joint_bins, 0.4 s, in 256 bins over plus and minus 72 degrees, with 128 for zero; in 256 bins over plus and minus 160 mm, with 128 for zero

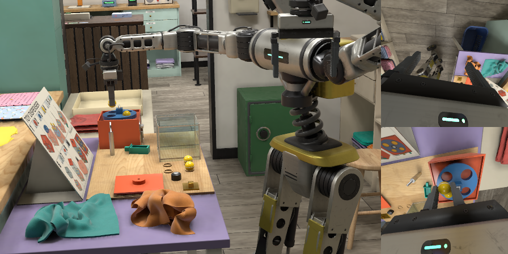R joints 86 79 -86 57 -90 89 -1, 387 -635 180, 0 0 -100, -35 -94 0, 30. L joints 168 67 -139 93 -63 115 -103, 339 420 443, 0 0 -100, 84 -54 0, 110. Torso joints 475. Base. Camera 1163 1461 697, -45 -85 -27, -88 47 -4

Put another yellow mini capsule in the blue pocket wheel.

123 126 127 122 131 122 128 60 128 128 128 128 128 128 128 255 128 128 128 128
